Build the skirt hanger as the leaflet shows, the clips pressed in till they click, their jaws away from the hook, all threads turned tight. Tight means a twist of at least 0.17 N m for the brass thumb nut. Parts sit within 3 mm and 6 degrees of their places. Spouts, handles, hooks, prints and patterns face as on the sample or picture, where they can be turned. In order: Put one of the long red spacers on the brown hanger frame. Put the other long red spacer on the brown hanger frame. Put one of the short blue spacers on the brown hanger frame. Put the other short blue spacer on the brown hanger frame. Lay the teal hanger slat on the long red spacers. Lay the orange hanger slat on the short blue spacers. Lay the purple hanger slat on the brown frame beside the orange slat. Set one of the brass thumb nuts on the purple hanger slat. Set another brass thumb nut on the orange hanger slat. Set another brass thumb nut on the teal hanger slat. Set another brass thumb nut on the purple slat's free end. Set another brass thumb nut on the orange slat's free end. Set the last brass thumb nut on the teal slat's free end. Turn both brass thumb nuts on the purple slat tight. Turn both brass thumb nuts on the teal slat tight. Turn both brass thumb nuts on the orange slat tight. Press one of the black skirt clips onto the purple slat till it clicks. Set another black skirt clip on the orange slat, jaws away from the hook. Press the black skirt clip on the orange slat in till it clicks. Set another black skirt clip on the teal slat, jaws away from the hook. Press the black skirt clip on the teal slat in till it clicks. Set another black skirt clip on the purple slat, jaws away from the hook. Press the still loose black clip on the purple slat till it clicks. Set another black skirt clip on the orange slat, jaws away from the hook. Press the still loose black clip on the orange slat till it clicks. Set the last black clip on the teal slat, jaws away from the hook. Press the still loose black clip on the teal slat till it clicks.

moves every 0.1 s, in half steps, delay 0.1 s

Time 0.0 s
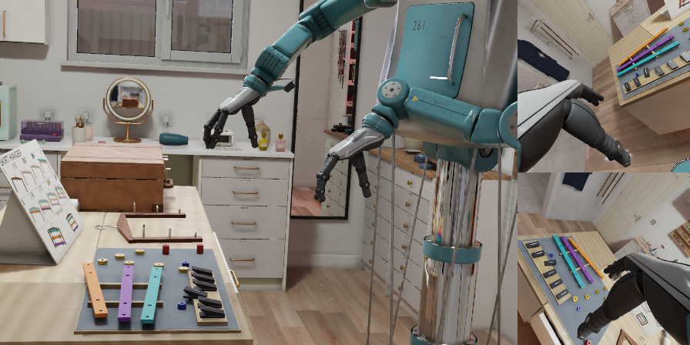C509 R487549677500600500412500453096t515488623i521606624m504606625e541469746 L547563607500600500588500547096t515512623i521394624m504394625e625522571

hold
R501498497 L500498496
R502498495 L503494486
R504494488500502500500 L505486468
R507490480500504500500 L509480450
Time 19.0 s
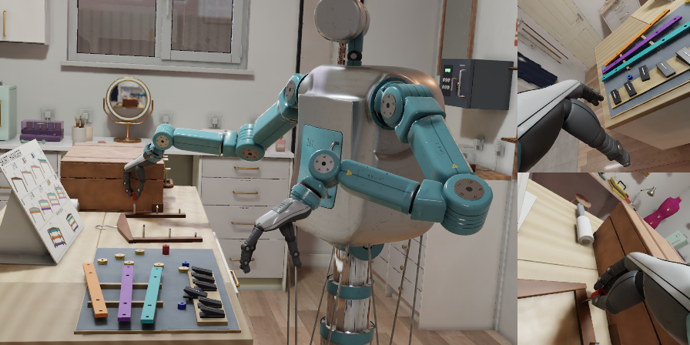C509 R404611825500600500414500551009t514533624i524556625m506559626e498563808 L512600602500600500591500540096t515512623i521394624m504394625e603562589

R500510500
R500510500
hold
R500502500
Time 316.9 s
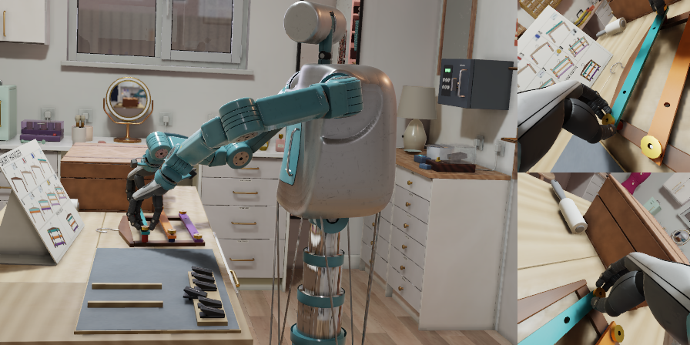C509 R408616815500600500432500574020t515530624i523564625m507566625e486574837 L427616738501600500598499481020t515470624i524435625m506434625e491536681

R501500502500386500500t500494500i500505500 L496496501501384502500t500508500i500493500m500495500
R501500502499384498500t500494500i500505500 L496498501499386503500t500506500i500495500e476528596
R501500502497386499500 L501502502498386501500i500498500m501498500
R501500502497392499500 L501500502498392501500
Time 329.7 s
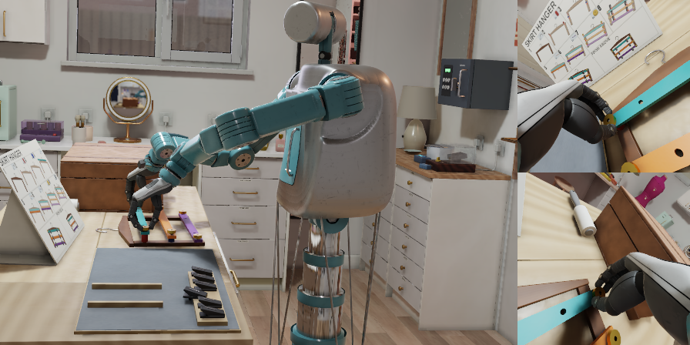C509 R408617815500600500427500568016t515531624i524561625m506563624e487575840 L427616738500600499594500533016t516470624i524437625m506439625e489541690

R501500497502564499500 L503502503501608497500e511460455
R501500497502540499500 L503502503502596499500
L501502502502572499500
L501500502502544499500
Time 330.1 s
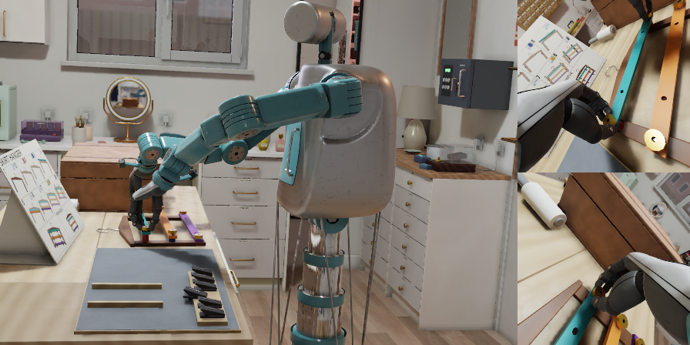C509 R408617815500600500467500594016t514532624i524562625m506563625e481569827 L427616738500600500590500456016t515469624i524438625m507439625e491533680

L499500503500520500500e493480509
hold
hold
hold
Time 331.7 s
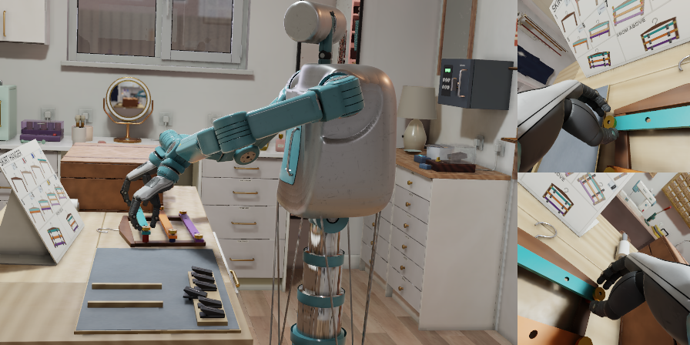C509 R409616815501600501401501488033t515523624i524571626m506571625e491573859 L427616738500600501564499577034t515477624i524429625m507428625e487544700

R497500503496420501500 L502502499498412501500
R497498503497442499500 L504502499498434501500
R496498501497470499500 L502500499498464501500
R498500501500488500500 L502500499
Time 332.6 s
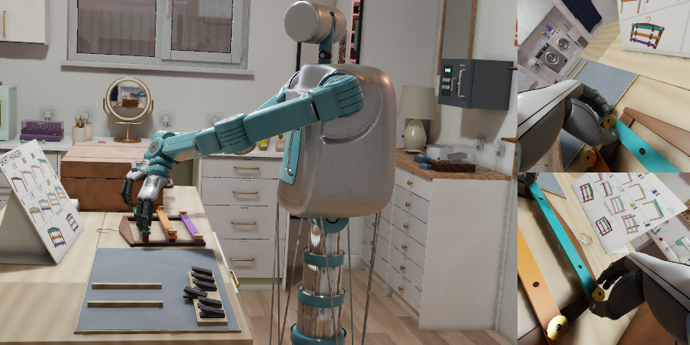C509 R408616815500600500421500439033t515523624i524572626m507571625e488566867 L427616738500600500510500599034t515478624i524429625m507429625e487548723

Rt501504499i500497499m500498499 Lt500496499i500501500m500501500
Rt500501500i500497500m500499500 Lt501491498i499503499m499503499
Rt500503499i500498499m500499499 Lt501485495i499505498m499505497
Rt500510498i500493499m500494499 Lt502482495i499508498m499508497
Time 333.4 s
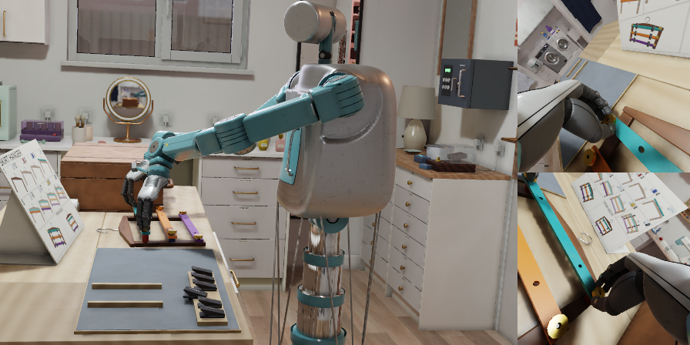C509 R408617815500600500420500439016t516531624i524562625m506563625e488566867 L427616738500600500511500599016t516467624i524436624m506437624e487548723

R500500500500516500500i499492498m500492497 L500500500500512500500
R500500500500518500500t501515495 L498500501500514500500
R500500500500514500500t502513497i499494499m500493498 L499500503500512500500
R501500502500508500500t502512497m500494498
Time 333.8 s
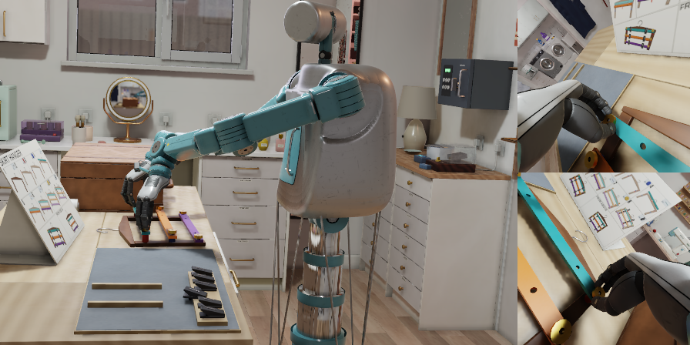C509 R408617815500600500414500449016t514531624i525561625m506563625e489567867 L427616738500600500519500598015t516467623i524437624m506437624e486547720

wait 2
Rt503514496i498493498m500492497
Rt503515495i498493497m500491497
Rt504517494i498492497
R499502503m499491496 L499502503
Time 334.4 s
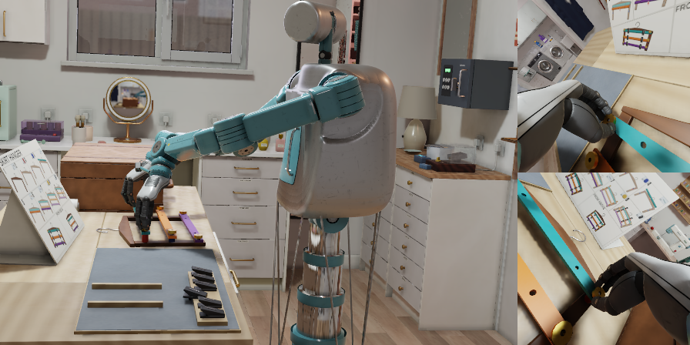C509 R409617815500600500413500450016t514531624i524561625m507564625e490568867 L427616738500600500520500598015t516467623i524436624m506437624e486547719

hold
hold
hold
Rt504525491i498488496m500487495 Lt501478491i498512496m500510496
Rt504528489i497486495m500486494 Lt502474490i497514496m500512496
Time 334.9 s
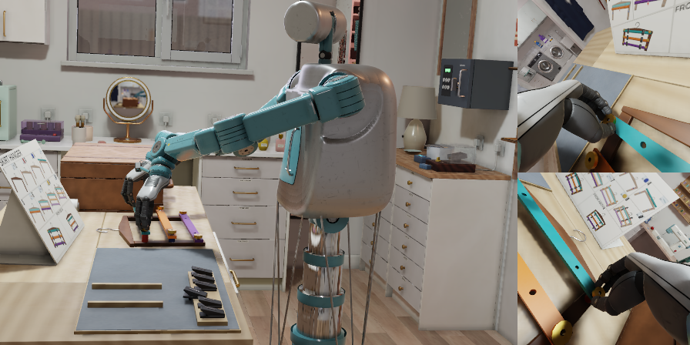C509 R408617816500600500413500450015t515532624i524561625m506563625e490568867 L427616739500600500520500598015t516467623i524436624m506437624e486547719

R499500503500504500500t504529488i497485495m500485494 L499502503500504500500t502474489m500512495
R497500503500512500500t504522492i497489496m499488496 L499502503500512500500m500513495
R497500503500518500500i498489496 L500506504501518497500t503480491i499511496
R499500503500522500500t504525490i498487495m499487494 L501506502501522497500t503479491m500514494
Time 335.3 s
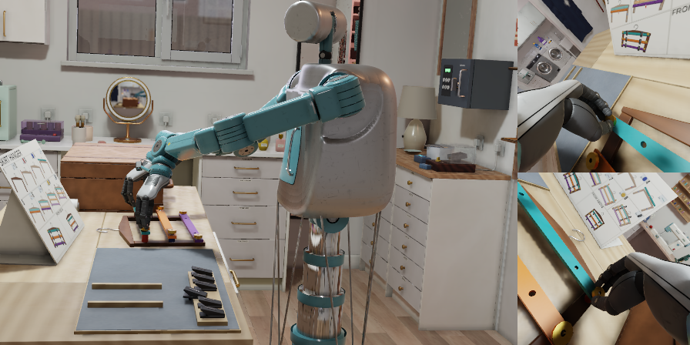C509 R408617816500600500411500453015t515532624i524561625m507563625e490568867 L427615739499600500524500597008t515461622i523439624m506436625e486547718

R499500503500522500500t504528489i498486495m500486494 L501506502500522500500
R500500500500520500500t504525490i497487495m500488494 L500506500500520500500
R500500500500520500500t504522492i497489496m499489495 L500508500499520498500
R500500500500520500500t504525490i497488495m499488494 L500508500499522498500
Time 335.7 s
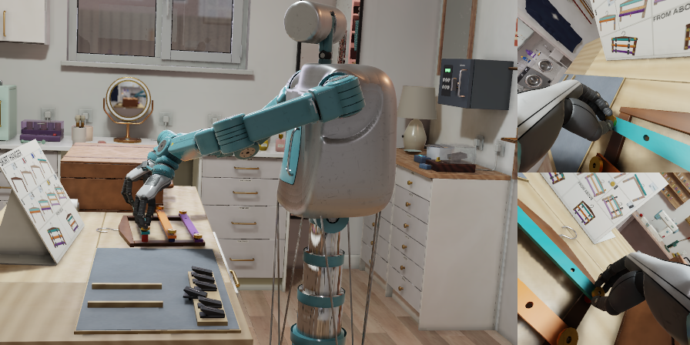C509 R408617816500600500406500467015t515532624i525561625m507563625e491570866 L427615739499600500537500593007t515461622i524440624m506436625e486546713

R498500501500520500500t505528489i497486495m499486494 L500508500500522500500
R498500501500520500500t505529488i497485494 L500508500500520500500
R498500501500520500500m500486494 L500508500499520498500
R498500501500520500500 L500508500499520498500
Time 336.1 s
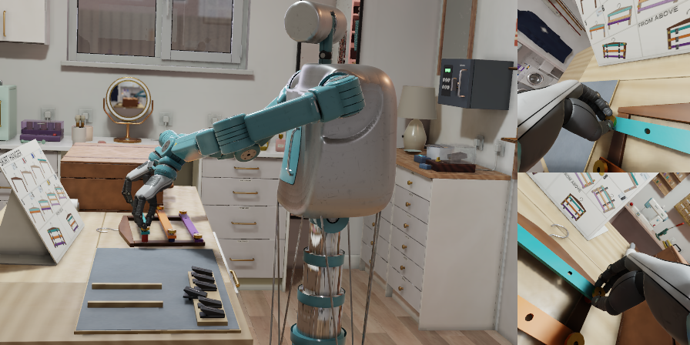C509 R408617816500600500402500481014t514532624i524561625m505562625e492571864 L427615739499600500551500586007t515461622i524440624m506437625e486546709

R498500501502516499500e495502493 L500508500500518500500
Le498494490
R498500501500504500500
hold
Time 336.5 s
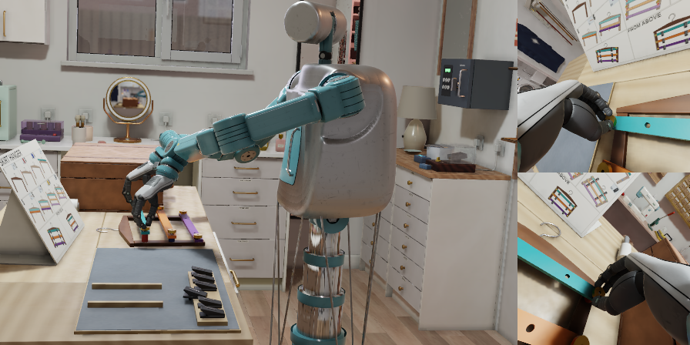C509 R408617816500600500400500491014t514532624i525561625m506562625e491572862 L427615739499600500560500580007t515461622i524440624m506437625e486545705

hold
R496500501500504500500t507529487
R497500503500510500500
R497500503500512500500
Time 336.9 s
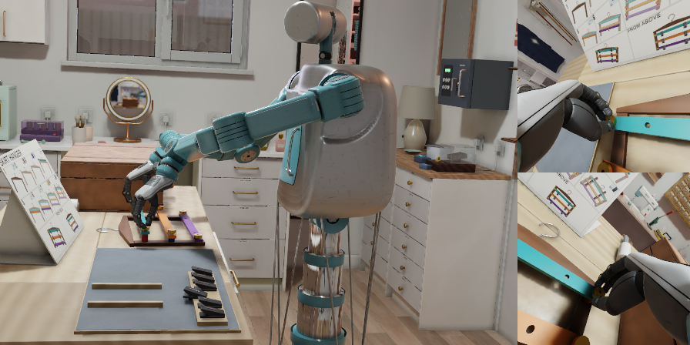C509 R408617816500600500400500493014t514532624i525561625m506562625e491572862 L427615739499600500560500580007t515461622i524440624m506437625e486545705

R497500503500512500500
R499500503500512500500
R499500503500514500500
R498500501500514500500
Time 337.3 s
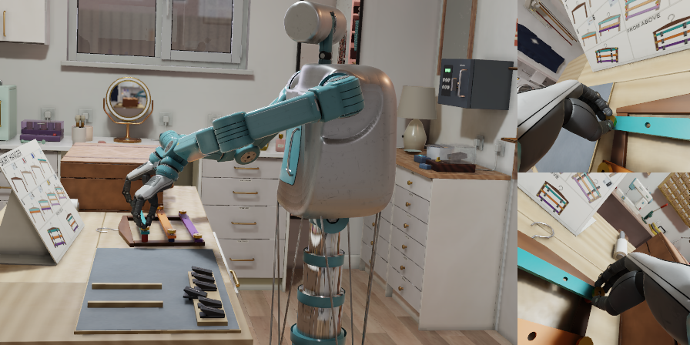C509 R408617816500600500400500501014t515533624i525561625m506562625e491573860 L427615739499600500560500580007t515461622i524440624m506437625e486545705

R498500501502512499500
R498500501502512499500
R498500501500512500500t507528488i496484494m499486493
R499500503500512500500
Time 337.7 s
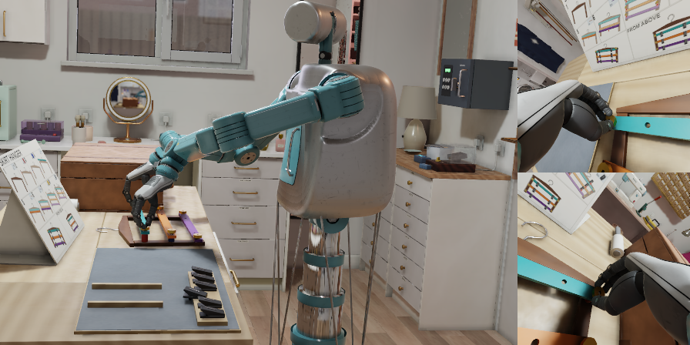C509 R408617816500600500401500510014t515532624i525561625m506562625e491574858 L427615739499600500560500580007t515461622i524440624m506437625e486545705

R499500503500514500500
R499500503500514500500
R498500501500514500500
R498500501500512500500
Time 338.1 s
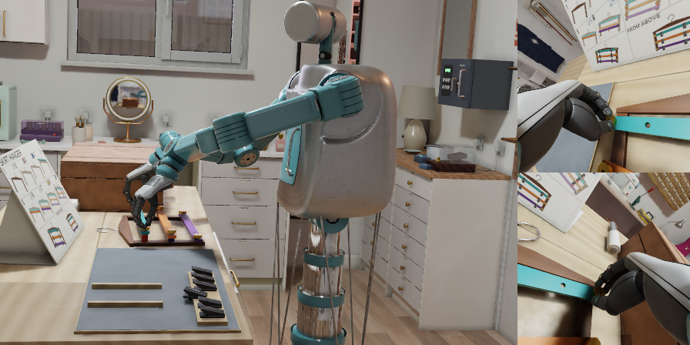C509 R408617816500600500402500518014t515532624i524561625m505562624e491575856 L427615739499600500560500580007t515461622i524440624m506437625e486545705

R499500503500512500500
R499500503500512500500
R499500503502514499500
R499500503502514499500
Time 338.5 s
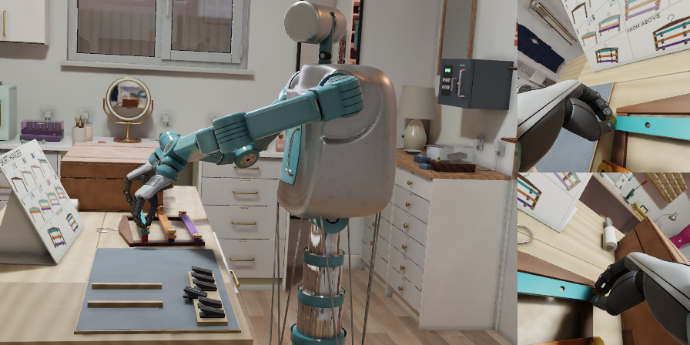C509 R408617816499600500404499527014t515532624i524561625m505562624e491575854 L427615739499600500560500580007t515461622i524440624m506437625e486545705

R498500501500512500500
hold
R499500503500504500500
hold
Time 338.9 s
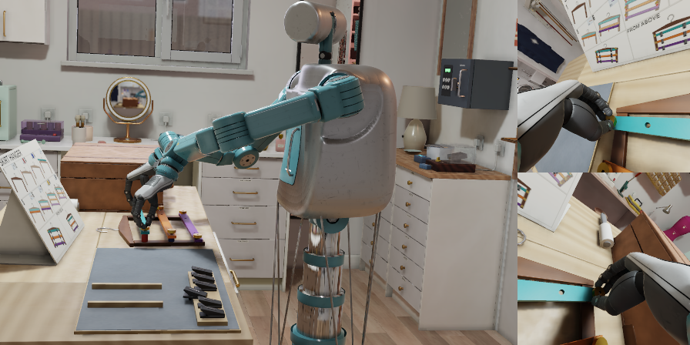C509 R408617816499600500406500534014t515532624i524561625m505562624e490576852 L427615739499600500560500580007t515461622i524440624m506437625e486545706

hold
R497500503499506498500
R496500506499510498500
R496500506500512500500
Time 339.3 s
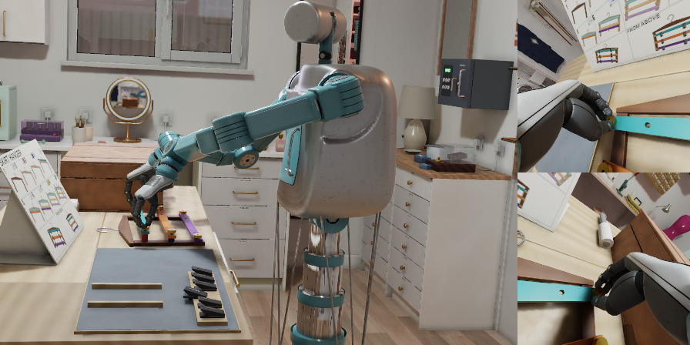C509 R408617816500600500407500536014t515532624i524561625m505562624e490576851 L427615739499600500560500580007t515461622i524440624m506437625e486545706

R498500505502512499500 L501508497499500498500
R498500505502512499500
R498500505500512500500
R498500505500514500500 Lt504478490
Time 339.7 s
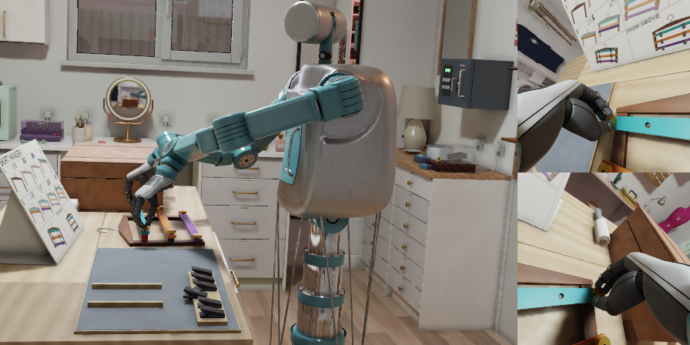C509 R408617817500600500409500542014t515532624i524561625m505561624e490576849 L427615740499600501560500580007t515461622i524440624m506437625e486545706

R498500505502514499500
R497500503502512499500
R497500503500512500500
R498500505501512502500
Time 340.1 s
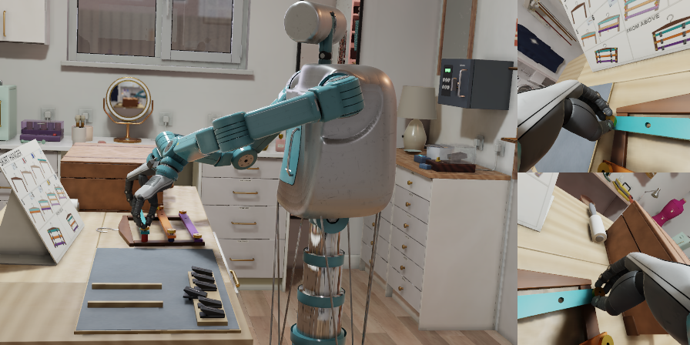C509 R408617817500600500413500550014t514532624i524560625m505561624e489576847 L427615740500600501560500580007t515461622i524441624m506437625e486545706

R500500504503514501500
R500500504502514499500t509530488m501487495
R499500503500512500500
R499500503500508500500
